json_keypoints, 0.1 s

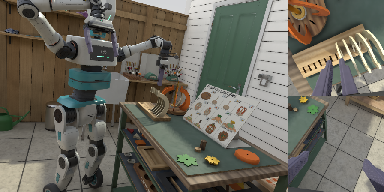R 441 -251 402, 49 -9 -87, -17 -99 0, 128. L 453 262 231, 1 1 -100, 70 -71 -1, 16. Base. Camera 1191 -903 459, -57 78 -24, 77 61 16
{"right": {"points": [382.2, -240.8, 505.3, 454.1, -178.6, 401.2, 428.9, -324.4, 401.9]}, "left": {"points": [452.0, 259.7, 350.5, 465.3, 248.7, 230.4, 440.0, 274.3, 230.7]}, "base": [0.0, 0.0, 0.000]}

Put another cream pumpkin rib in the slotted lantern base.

{"right": {"points": [382.3, -241.2, 505.0, 454.1, -178.9, 400.8, 428.9, -324.7, 401.4]}, "left": {"points": [449.5, 232.7, 338.5, 465.7, 223.3, 218.7, 435.0, 242.0, 218.4]}}
